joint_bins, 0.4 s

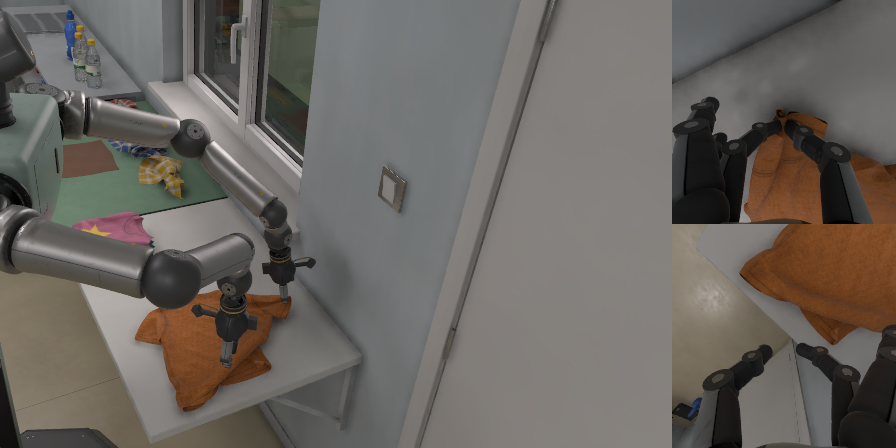R joints 90 25 -113 94 -66 -1 85, 519 -117 913, 0 2 -100, 28 96 2, 27, tips 0 -23 145, 23 103 129, 0 22 146, -23 102 129. L joints 80 13 -127 49 -49 7 -137, 682 215 809, 16 7 -98, -4 -100 -7, 0, tips 0 9 145, 23 -79 145, 0 -9 146, -23 -77 145. Torso joints 833. Base. Camera 467 -1229 2049, 19 81 -55, 98 -14 12

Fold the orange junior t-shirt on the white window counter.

125 105 134 95 121 137 171 54 128 128 128 128 128 128 128 128 128 128 128 128 128 128 128 129 128 128 128 0 128 128 128 128 128 128 128 128 128 128 128 128 127 128 128 128
